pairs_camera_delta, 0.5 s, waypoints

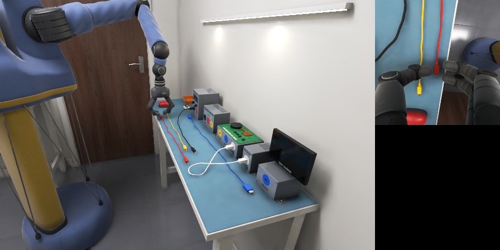R -158 -65 1246, -1 91 42, -94 13 -30, 20, tips 0 -22 159, 15 20 160, -15 21 160. Base. Camera 491, 0 -91 -42

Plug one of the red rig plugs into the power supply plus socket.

position x=-1 y=+24 z=+12 rotation rx=-0.1 ry=-1.0 rz=-0.8 grip=+2 thumb thumb_x=+0 thumb_y=-1 thumb_z=+0 index index_x=+0 index_y=+1 index_z=+0 middle middle_x=+0 middle_y=+0 middle_z=+1 | base forward=+0 left=+0 turn_left=+0.0
